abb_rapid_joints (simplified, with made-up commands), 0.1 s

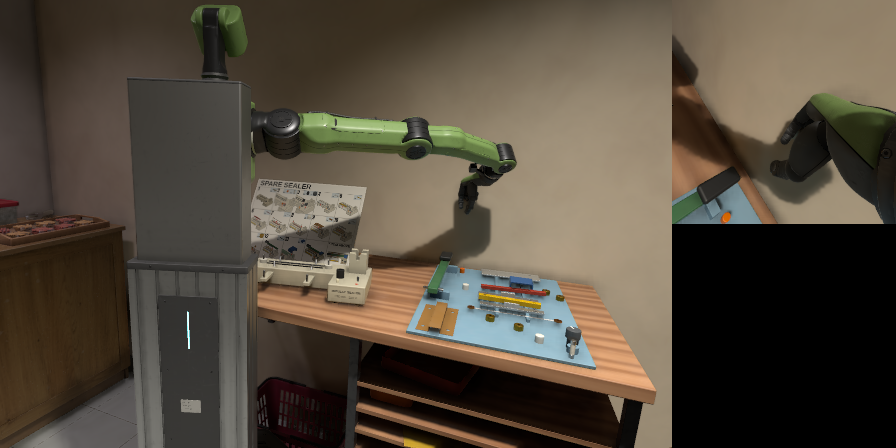R joints -41 95 25 76 90, 331 -724 1038, 20 10 -98, 96 19 21, 16, tips 15 25 124, 15 68 125, 6 44 74, -10 40 66. Torso joints 703. Base. Camera -1015 -333 1235, 98 2 -20, 3 -100 4
MoveAbsJ [-40.6,94.8,25.0,76.1,89.5], v10, fine, tool0;
g_MoveTo 16.0;
Set_thumb [15.3,25.0,124.1];
Set_index [15.2,68.3,125.0];
Set_middle [6.1,43.7,74.2];
Set_ring [-9.9,40.3,66.2];
Set_torso [703.4];
Set_base [0.0,0.0,0.0];

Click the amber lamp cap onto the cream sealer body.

MoveAbsJ [-40.5,95.1,24.4,76.7,89.9], v200, fine, tool0;
Set_thumb [15.4,25.0,124.1];
Set_index [15.0,68.7,125.0];
Set_ring [-9.9,40.3,66.6];
Set_torso [675.4];
